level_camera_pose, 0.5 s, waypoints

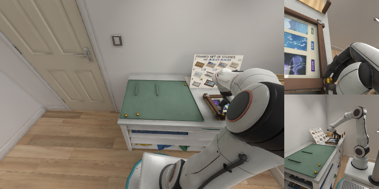R 549 542 356, 0 100 -1, 88 -1 -47, 11, tips 20 48 176, 34 80 177, 8 80 177, -14 61 80, -31 59 72. Base. Camera 609, 0 71 71, 100 0 0
R637635339500600499588499453011t500500500i500500500m500500500r500500500l500500500 B500500500

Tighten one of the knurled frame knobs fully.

R638635339500600499531499405000t504522492i498491496m500491496r500500499l501499501
